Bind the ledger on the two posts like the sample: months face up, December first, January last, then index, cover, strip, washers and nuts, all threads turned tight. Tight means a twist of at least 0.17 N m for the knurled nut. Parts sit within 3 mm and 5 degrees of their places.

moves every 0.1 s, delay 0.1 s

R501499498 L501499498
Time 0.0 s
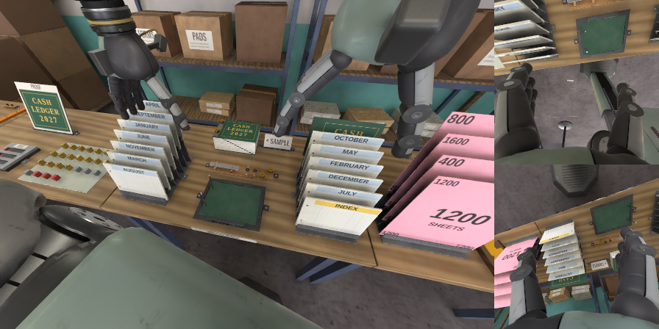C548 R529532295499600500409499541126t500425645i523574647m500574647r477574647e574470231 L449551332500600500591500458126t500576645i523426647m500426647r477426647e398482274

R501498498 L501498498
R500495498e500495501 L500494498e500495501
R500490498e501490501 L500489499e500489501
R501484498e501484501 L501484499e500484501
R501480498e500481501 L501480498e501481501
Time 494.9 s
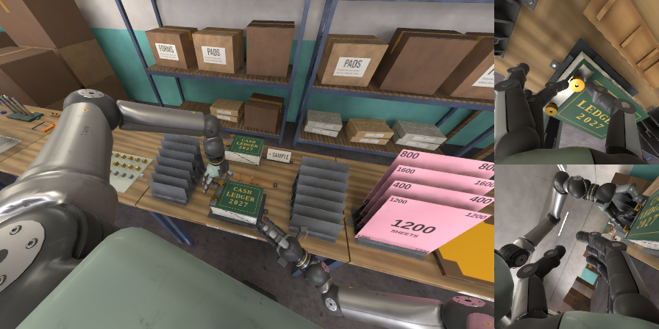C548 R514639304423459550489584553033t500473646i523509646m500523647r477523647e610611242 L469659363500600500594500535024t500522643i523422645m500480645r477418644e409552337

L500499499t500499500
hold
hold
L500499499500501500500t500504502i500475484m500500502r500480485
L500499499500502500500m500502502
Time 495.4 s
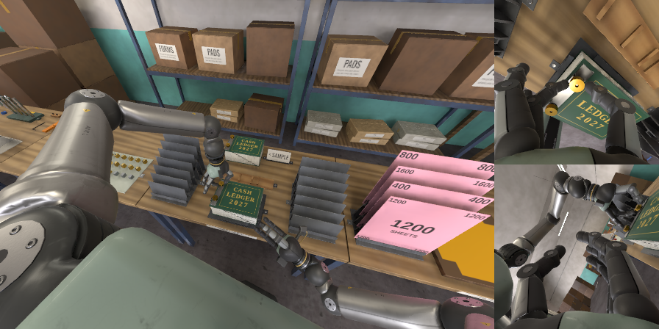C548 R514640304423459550489584553033t500473646i523509646m500523647r477523647e610611242 L469660363500600500594500535024t500522643i523422645m500480645r477417644e409552337

L500499499500503500500m500503501
L500499499500503500500m500505500
L500499499500503500500t500500501m500502499r500497498
L500499499500503500500t500490497i500502501m500515494r500501501
L501499500500503500500t500480493i500506505m500528486r500504504
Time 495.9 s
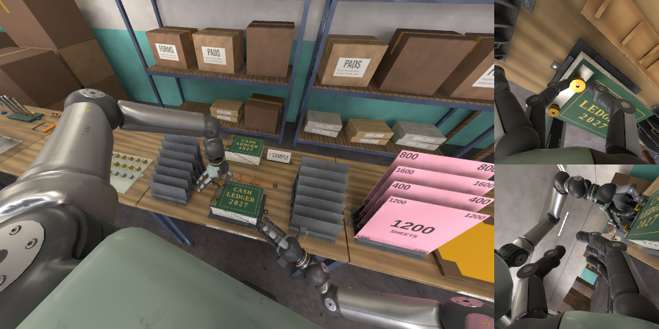C548 R514640304423459550489584553033t500473646i523509646m500523647r477523647e610611242 L468661363500600500596500530025t500525645i523398629m500482647r477397629e409552337

L501499500500506500500t500474488i500506505m500537478r500506505
L501498499500520500500t500477489i500506505r500506505
L501498499500532500500t500477490i500506505m500536479r500506505
L501498499501523500500i500507505r500506505
L501498499501509500500i500507504r500507505
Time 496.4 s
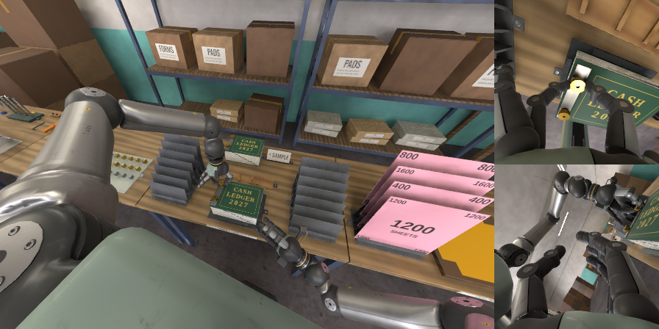C548 R514640304423459550489584553033t500473646i523509646m500523647r477523647e610611242 L468661363500600499600500497018t500520644i523406636m500485645r477404635e410551337

Li500507504r500506504
Li500507504
Li500507504r500504503
Li500507504r500505503
L501498499500502499500i500506503r500504502
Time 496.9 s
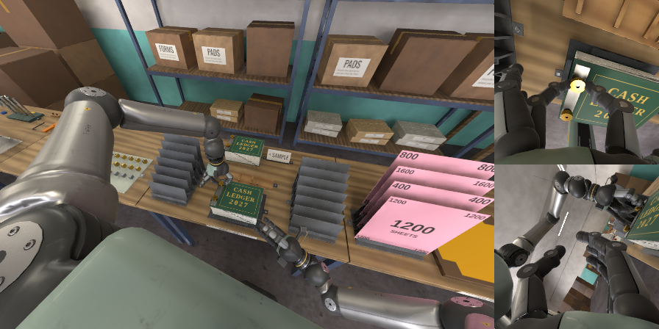C548 R514640304423459550489584553033t500473646i523509646m500523647r477523647e610611242 L468661363500600500600500495018t500521644i523417642m500485646r477412640e410551337

L501498499500505499500i500505502r500500499
L501498499500505500500r500501500
Lr500503502
Lr500506503
hold
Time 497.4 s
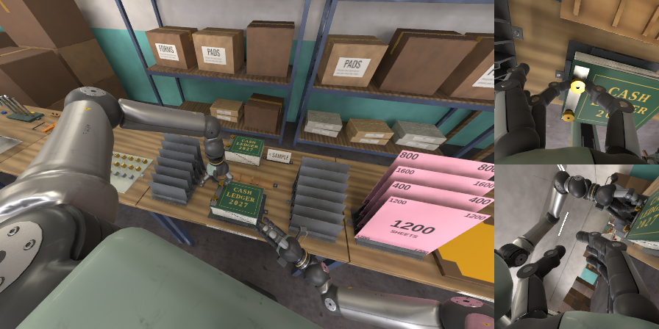C548 R514640304423459550489584553033t500473646i523509646m500523647r477523647e610611242 L468661363500600500600500490018t500521644i523423645m500485645r477416643e410551337

Lr500502501
Lt500488496m500520492r500499499
Lt500501500m500501500r500497499
Lm500499500
Lt500501500
Lt500501500m500501499
Lm500501499
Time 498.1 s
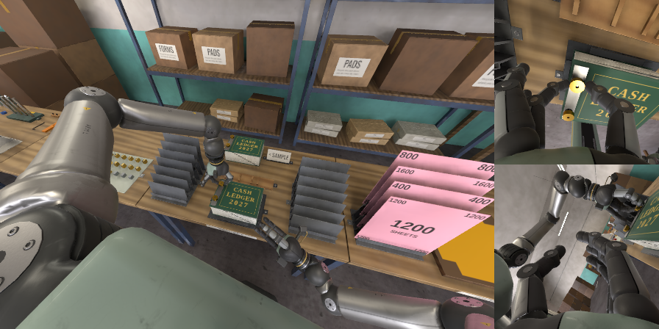C548 R514640304423459550489584553033t500473646i523509646m500523647r477523647e610611242 L469660363500600500599500490023t500522644i523423645m500482646r477417643e410551337

Lt500505500i500498499m500497499r500499499
Lt500509500i500488494m500491500r500490494
Li500483491m500489500r500488493
Lt500504501m500493501r500488492
Li500487491
Lt500499501i500490492m500500501r500496496
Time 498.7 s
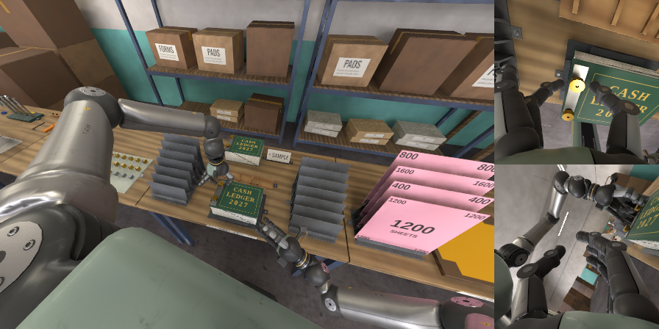C548 R514640304423459550489584553033t500473646i523509646m500523647r477523647e610611242 L468660363500600500599500490040t500530645i523407637m500472646r477406637e410551337

Lm500501500r500496497
Lt500499500i500495496r500496497
hold
Lr500496497
L500495498r500496496
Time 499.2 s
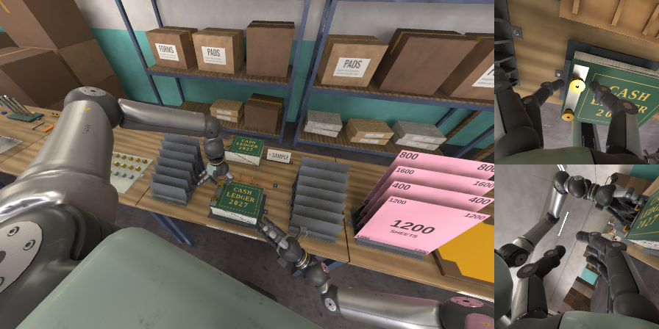C548 R514640304423459550489584553033t500473646i523509646m500523647r477523647e610611242 L468660363500600500599500490039t500529645i523397629m500473647r477402634e410551337

L500489498r500496496
L499480497
L495470495r500498498
L490461493
L485453490e481479487
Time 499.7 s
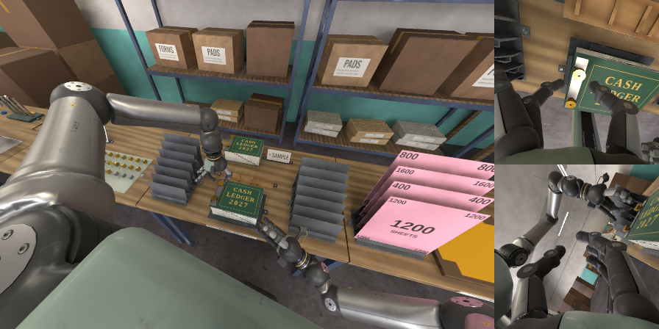C548 R514640304423459550489584553033t500473646i523509646m500523647r477523647e610611242 L467650362500600500599500490038t500529645i523397629m500473647r477403634e407548335

L483451488r500497498e480479485
L484454488e482479485
L488468491r500496497e488484489
L495485496r500495496e496492496
Le502498501
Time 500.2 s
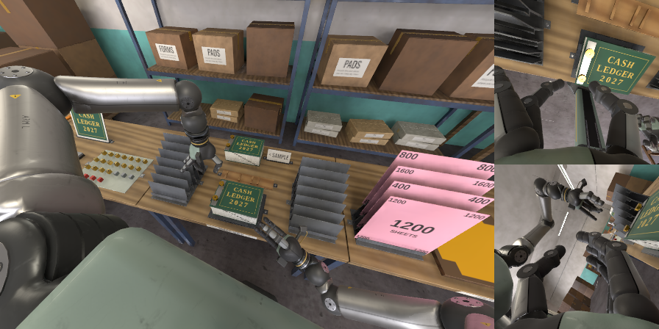C548 R514640304423459550489584553033t500473646i523509646m500523647r477523647e610611243 L459629358501600500599500490038t500529645i523397629m500473647r477400632e396537328

hold
hold
hold
hold
hold
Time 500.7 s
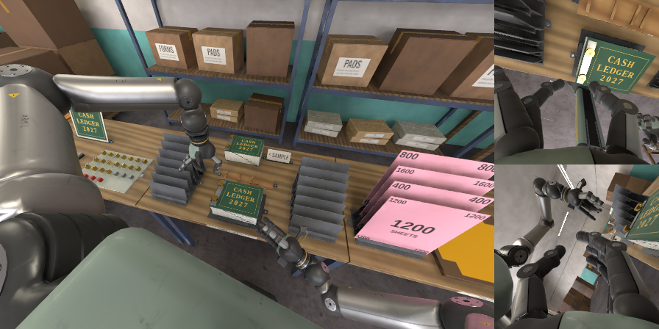C548 R514640304423459550489584553033t500473646i523509646m500523647r477523647e610611242 L459629358500600500599500490038t500529645i523397629m500473647r477397629e396537327

hold
hold
hold
hold
hold
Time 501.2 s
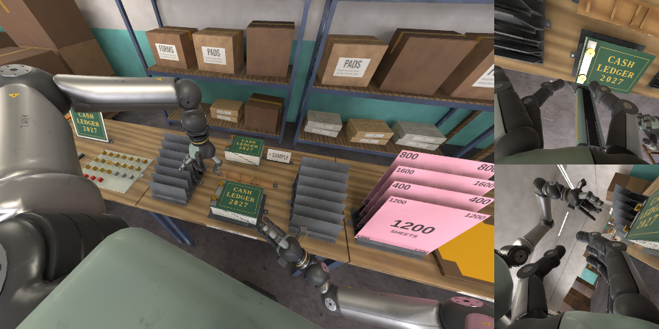C548 R514640304423459550489584553033t500473646i523509646m500523647r477523647e610611242 L459629358500600500599500490038t500529645i523397629m500473647r477397629e396537327

hold
hold
hold
hold
hold
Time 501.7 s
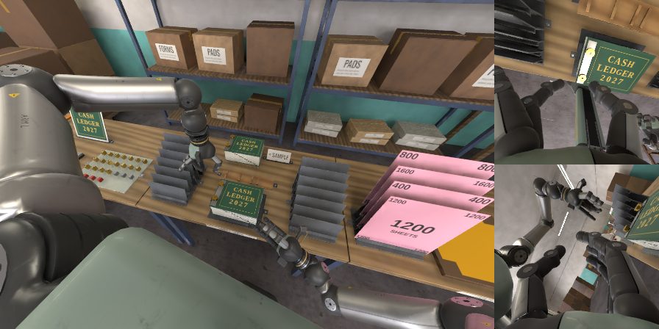C548 R514640304423459550489584553033t500473646i523509646m500523647r477523647e610611242 L459629358500600500599500490038t500529645i523397629m500473647r477397629e396537327

done
